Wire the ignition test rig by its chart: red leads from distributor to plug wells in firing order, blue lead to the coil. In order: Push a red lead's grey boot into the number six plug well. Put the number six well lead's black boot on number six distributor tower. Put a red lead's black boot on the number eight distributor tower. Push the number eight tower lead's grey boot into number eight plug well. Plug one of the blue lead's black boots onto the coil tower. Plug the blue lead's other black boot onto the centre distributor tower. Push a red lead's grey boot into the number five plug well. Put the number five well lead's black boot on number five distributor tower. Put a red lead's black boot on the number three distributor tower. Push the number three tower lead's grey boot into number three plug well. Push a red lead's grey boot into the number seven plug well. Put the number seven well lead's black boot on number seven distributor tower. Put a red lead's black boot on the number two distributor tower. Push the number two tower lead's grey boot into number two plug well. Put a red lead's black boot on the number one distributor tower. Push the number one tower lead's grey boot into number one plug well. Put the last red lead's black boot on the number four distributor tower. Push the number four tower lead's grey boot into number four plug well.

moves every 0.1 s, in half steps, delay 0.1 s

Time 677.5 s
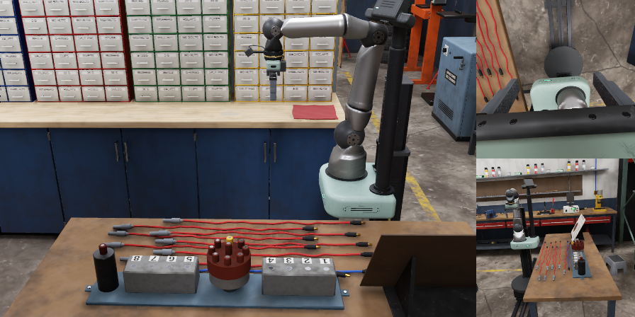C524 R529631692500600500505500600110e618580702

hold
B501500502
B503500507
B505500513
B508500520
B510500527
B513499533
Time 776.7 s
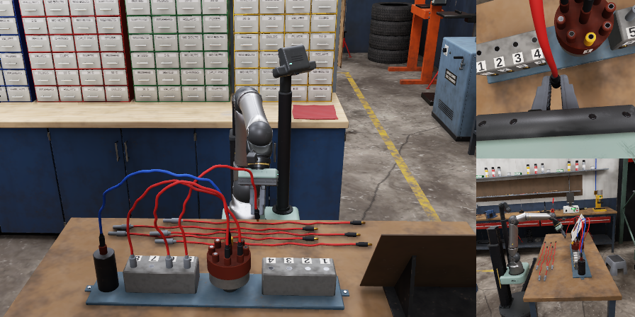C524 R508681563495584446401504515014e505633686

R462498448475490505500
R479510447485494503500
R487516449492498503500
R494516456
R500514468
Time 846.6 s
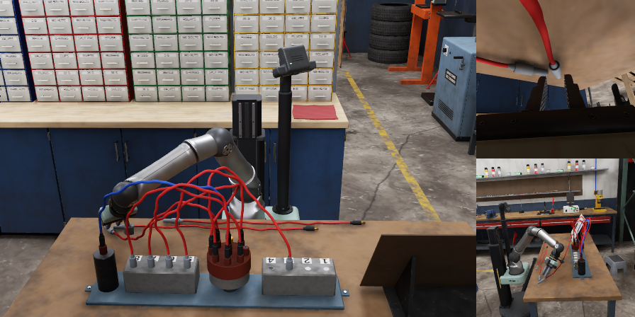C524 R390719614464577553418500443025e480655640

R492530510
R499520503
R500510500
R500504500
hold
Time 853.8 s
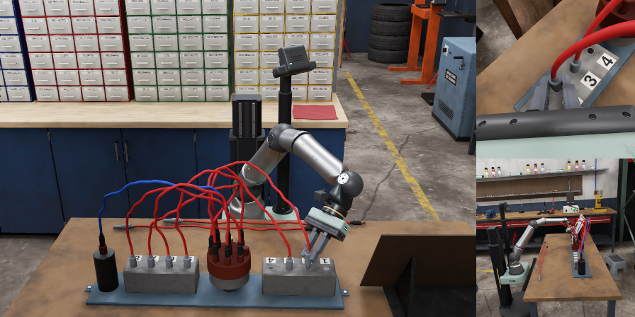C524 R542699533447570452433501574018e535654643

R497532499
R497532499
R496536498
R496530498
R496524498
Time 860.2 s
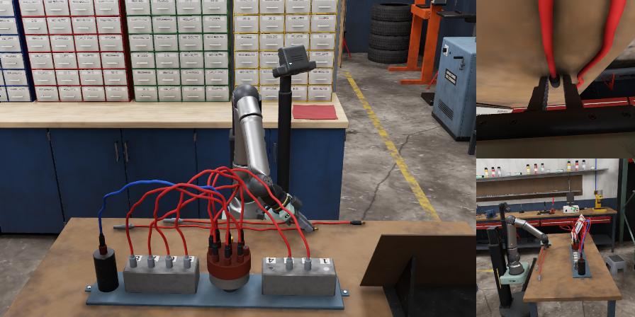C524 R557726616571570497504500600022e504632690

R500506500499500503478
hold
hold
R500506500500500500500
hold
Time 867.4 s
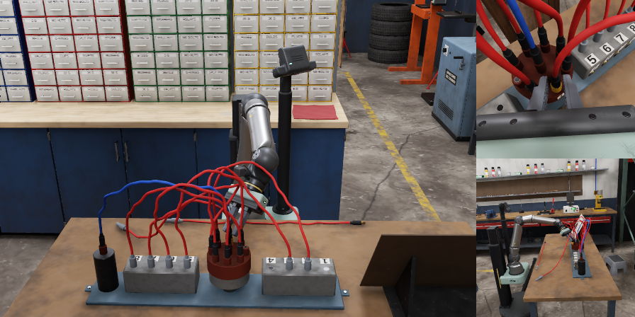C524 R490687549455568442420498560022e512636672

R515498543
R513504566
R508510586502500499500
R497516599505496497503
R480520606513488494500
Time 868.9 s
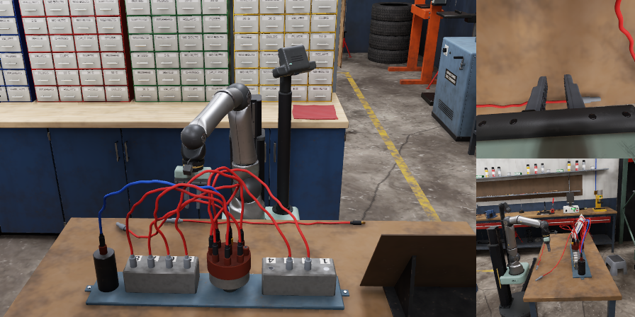C524 R457697604495600492400495499025e499633690

R393518517551458511500
R394528519549458515500
R401536514548458521500
R402538513548458525500
R407538510547458526500
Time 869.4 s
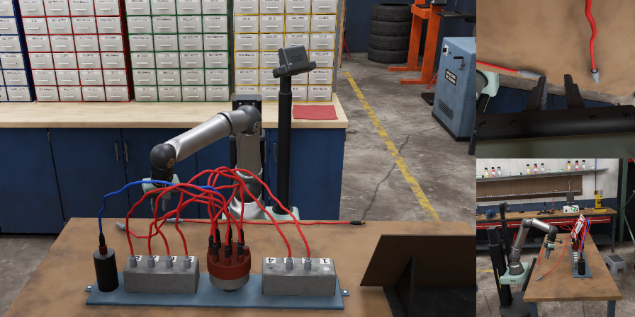C524 R429702609480592534409495458025e505643654

R418534507540462524500e506536441
R433528504532470519500
R452520501522478514500
R471512500514486510500
R487506499506492506500
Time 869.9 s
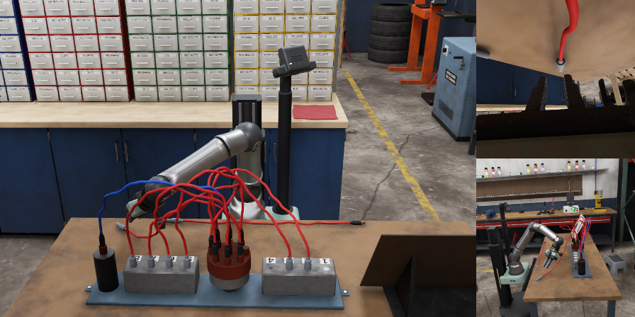C524 R409711611451571552427500432025e505651639

hold
hold
hold
R493504507496502498500
R484510516494504494500
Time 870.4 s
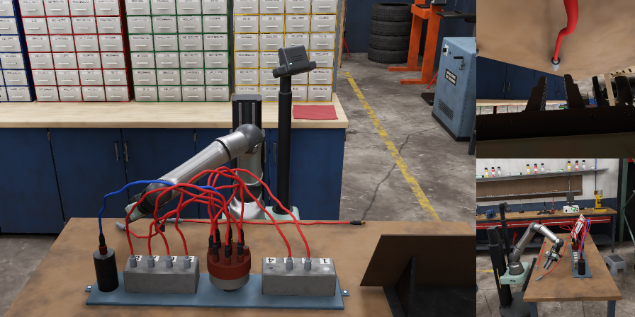C524 R407712611448568552429500429025e505652638

R474520525489508491500
R467530530487508487500
R466536532488506489500
R471540529491504494500
R482538520495502496500
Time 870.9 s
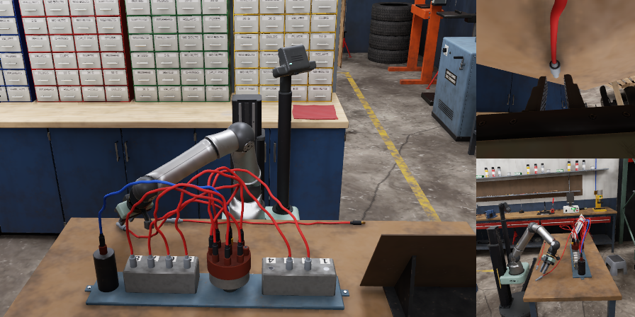C524 R400718618457577548425500434025e498651640

R490534510
R496524505
R498512501
R500504500
hold
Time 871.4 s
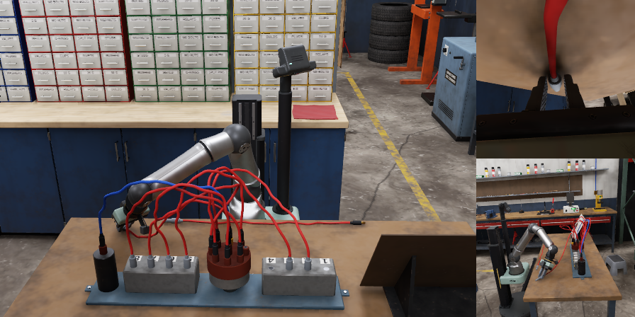C524 R397726621459578547425499434025e495652639

hold
R500500500500500500476
hold
hold
hold
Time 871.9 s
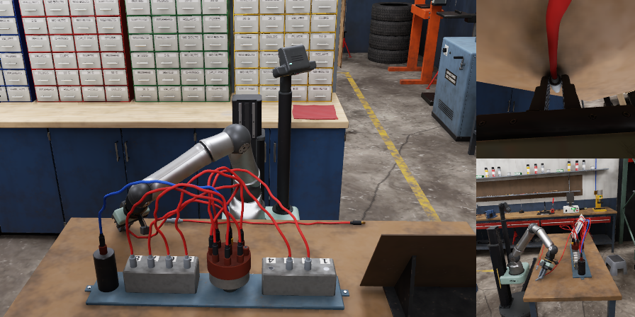C524 R397726621459578547425499434015e495652639

hold
hold
R500490500
R502480499
R506468498
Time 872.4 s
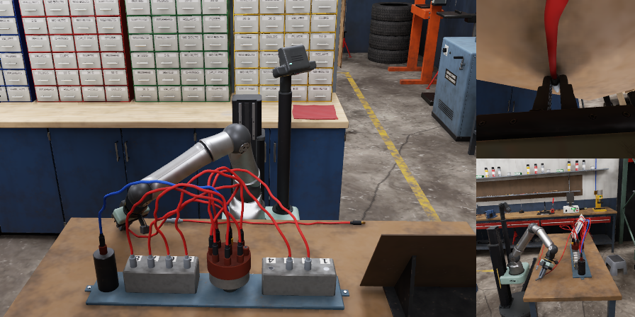C524 R397724621459578547425499434011e495652639

R515458497497502499500
R539454493492506496500
R563456486487510492500e525476534
R591464477483514490500
R611472471479516487500
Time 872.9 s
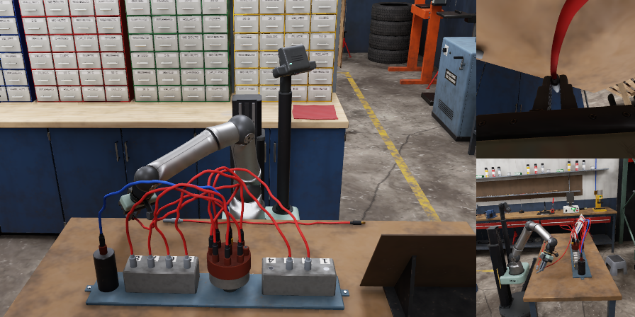C524 R408713619464583543421498439011e499647646

R622476470475518485500
R627478470475518485500
R628478469475518485500
R627476467476520482500
R628476469476520482500
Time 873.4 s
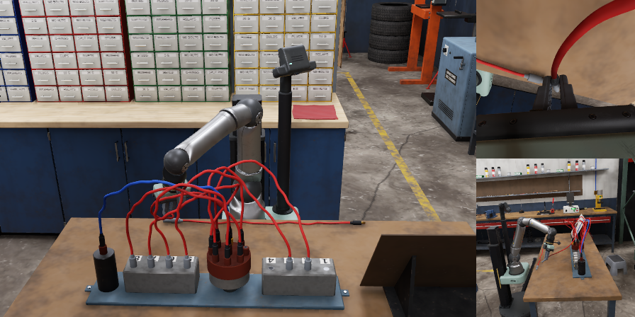C524 R442706610481594527412495453011e506638664

R629476466475518485500
R629476466474518486500
R628478464474518486500
R626478465473518489500
R627480462472518490500
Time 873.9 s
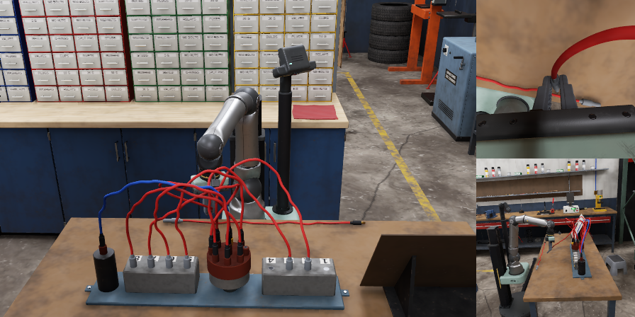C524 R477700601496600505405498470011e504633683

R626482461471518493500
R625484459472518495500
R623484458472518495500
R622484459471518496500
R622482459471518496500
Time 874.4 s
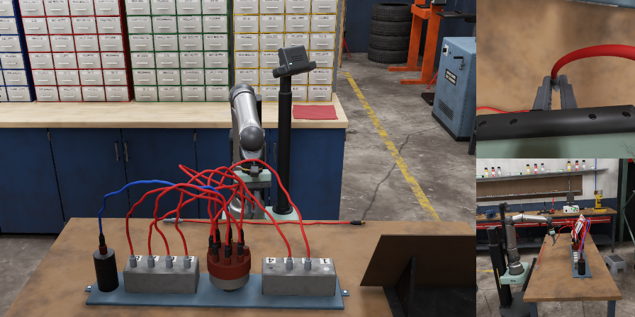C524 R511695590500598479401497488011e501632692

R623482460472516497500
R622482459472516497500
R618482456469518497500
R604484447470518499500
R587486432471518500500
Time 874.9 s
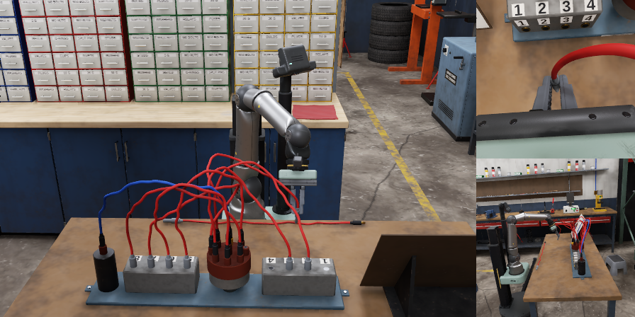C524 R544690579496589454400499506011e507633689

R560490411471518500500e567512452
R538492395472518502500
R520496390475514502500
R503504390478512503500
R495512404485508503500
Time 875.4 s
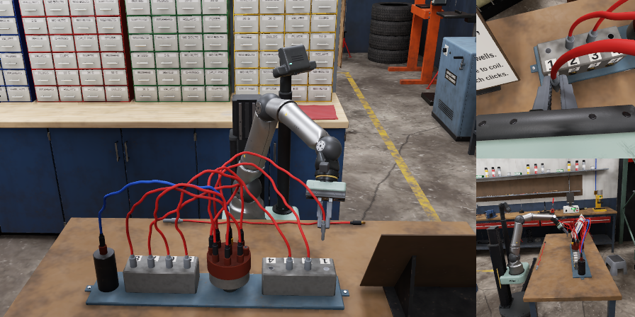C524 R556689553487575435402501521011e525637675

R496518418492506503500
R492518435
R494520448498500501500
R495514465
R498510479
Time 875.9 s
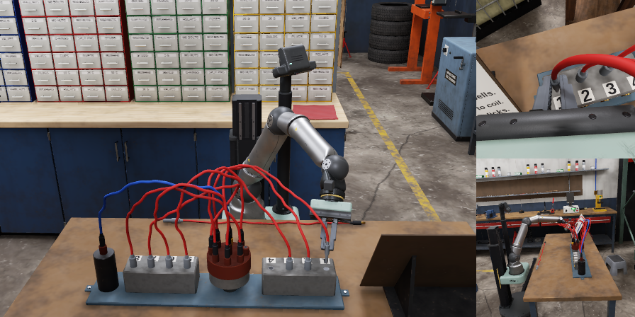C524 R556693534483571432403501525012e535645660

R499504491
R498502497
hold
hold
hold
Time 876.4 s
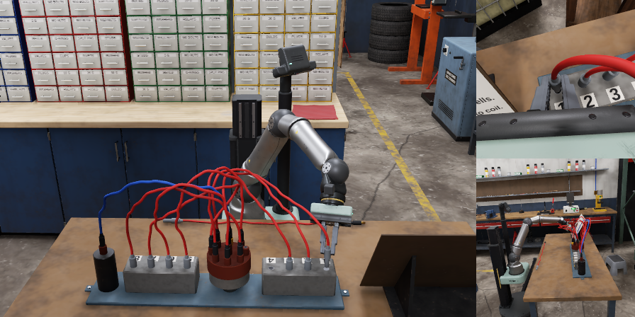C524 R556694532483571432403501525016e536646658

hold
hold
hold
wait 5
R500504500498500501500
R500512500
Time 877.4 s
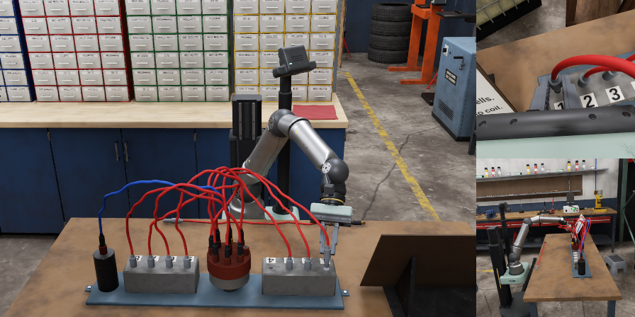C524 R555694532483571432403501525018e536646658

R500520500
R500522500
R500516500
hold
hold
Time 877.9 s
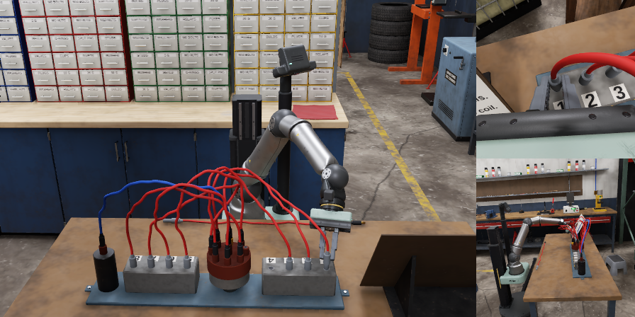C524 R555699532483571431403501525018e537646658

hold
hold
R500512500
R500524500
R499532498
R499532498
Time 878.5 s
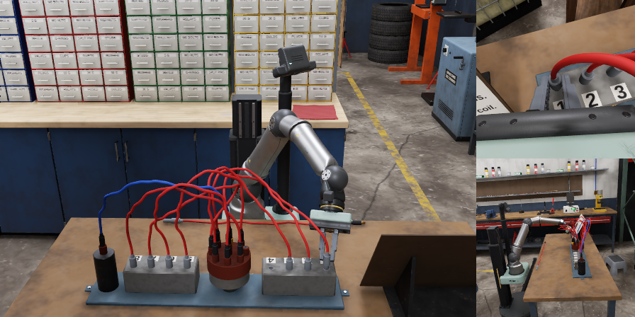C524 R555700532483570431403501525018e537646658

R499536498
R499534498
hold
hold
hold
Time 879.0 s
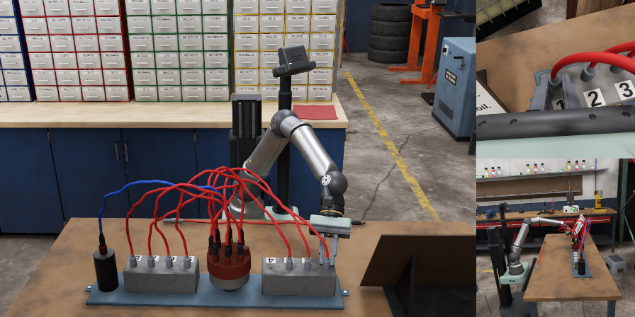C524 R555703532483569430403501524018e538647658

R500514500
R500508500
R500500500
R500496500
R500494500
hold
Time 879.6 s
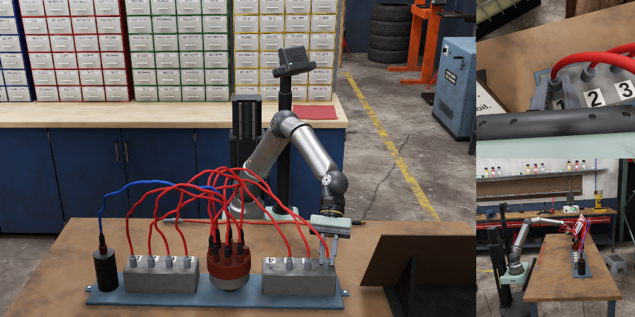C524 R555703532483571431403500525018e538647658

hold
R500500500
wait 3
R500500500500500500510
R500500500500500500508
hold
hold
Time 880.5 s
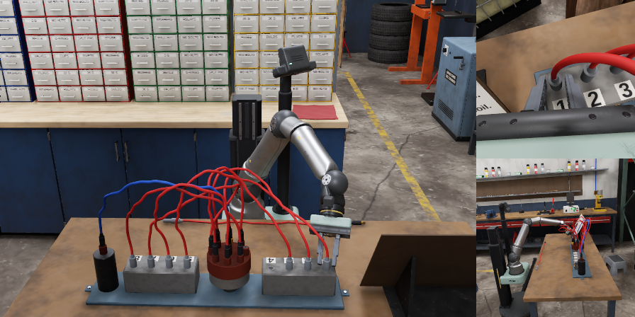C524 R555703532483571431403500525026e537647658

R501496504
R502488511
R506476520
R509466530
R511458545
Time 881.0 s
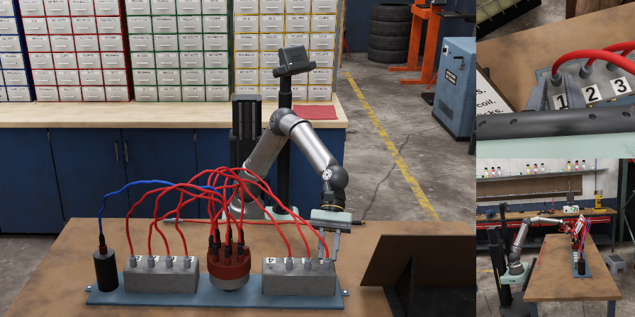C524 R556700535483571431403500525026e537646660

R513452561
R513452576
R513460590
R512470600502502499500
R513482605504504495500
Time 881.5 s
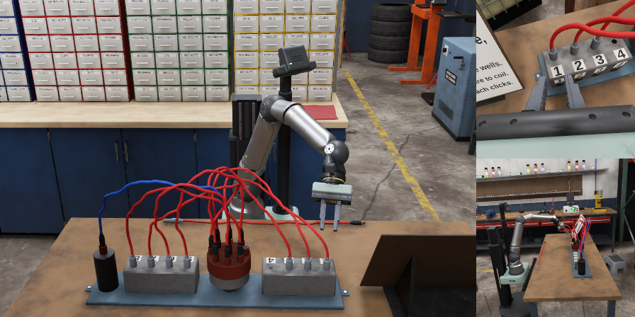C524 R560688556483571431403501525026e529638674

R515494604509508489496
R516508595517516482500
R520520583523524473500
R524530571530530463500
R527536564533532456500
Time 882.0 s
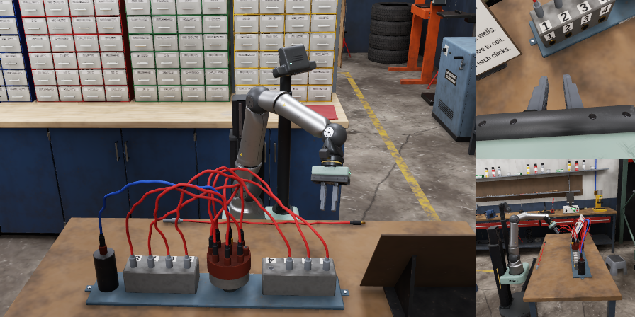C524 R564689581488581443409513539022e517634686

R529538560535534455500
R529536560536536454500
R529536560536536454500
R529534560535536452500
R529532557535536452500
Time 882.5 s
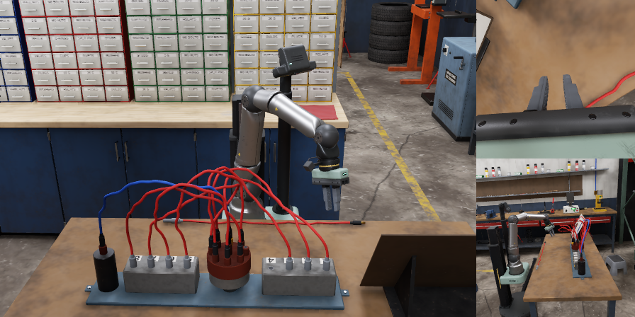C524 R572698598512595473437529572022e513633688

R531530556536534454500
R531530556536534454500
R531528556533536453500
R530526555533536453500
R528526551533534456500
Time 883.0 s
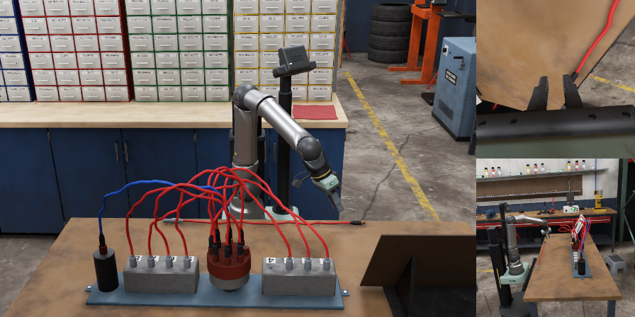C524 R580706614548587493477520595022e505632691

R525522544529530461500
R519516535524524467500
R514512524516516477500
R508506516508508487500
R503502508504504495500
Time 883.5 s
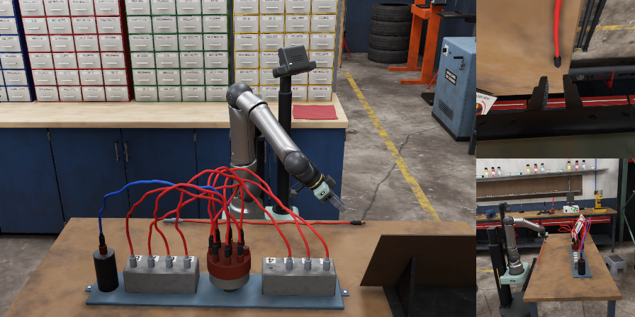C524 R586711624571571497503501600022e499632695

hold
hold
R509508499
R519516499
R533526499501498502500
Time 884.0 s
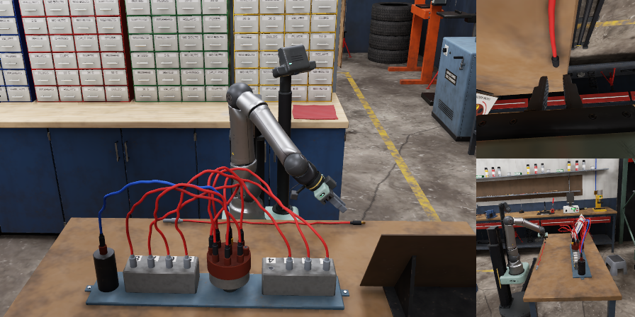C524 R587712624572570497504500600022e499632695

R540536499501500502500
R542542498
R538540499498500501500
R528536498
R516530499500500500500
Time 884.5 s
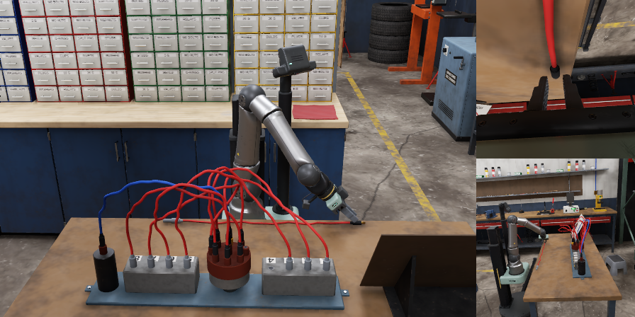C524 R597722624570571497504500600022e510633689

R504522499
R502512499
R500506500
hold
hold
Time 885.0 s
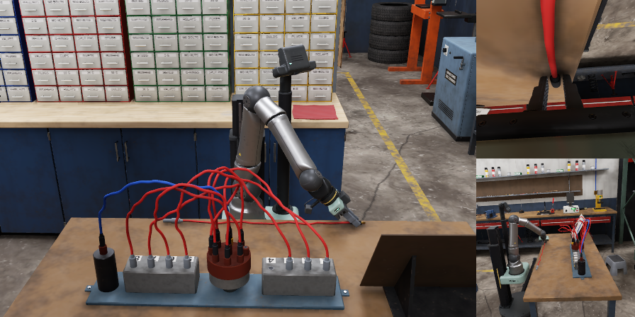C524 R599726624571570497504500600022e514633687

R500506500501500502479
hold
hold
hold
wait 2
R501496502
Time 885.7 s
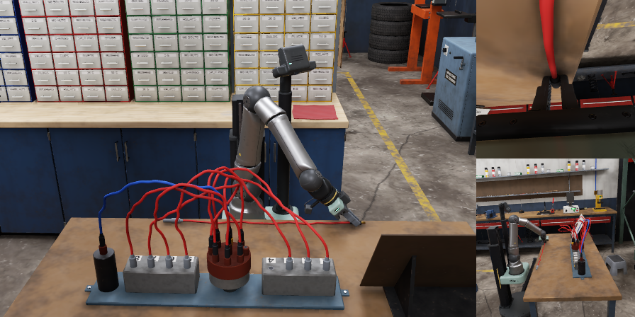C524 R599726624571571497504500600013e514633687

R500486500
R496468498498500501500
R493454493499498506500
R482442483499494513500
R466436468499492523500
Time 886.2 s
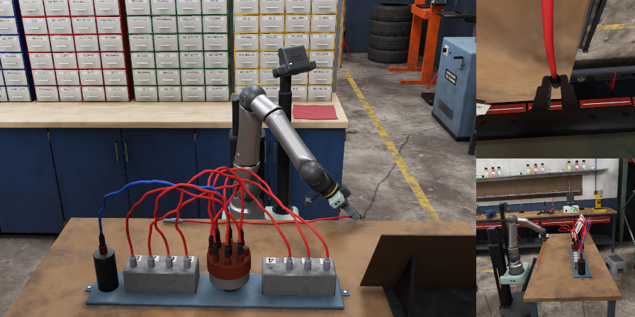C524 R598718623568573498503500600013e511633689

R448432451496490534500
R434434438495486542500
R426434430494484548500
R422432427494482552500e556510465
R421432426494482552500
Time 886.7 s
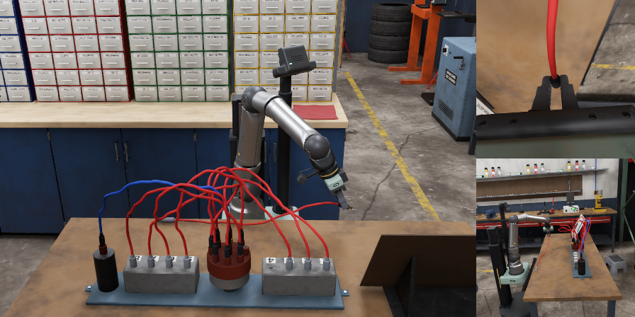C524 R581700607538592501490504599013e513633686

R421432426494482552500
R417432421493482553500
R419436420491482552500
R418440418488482549500
R415444413485482549500
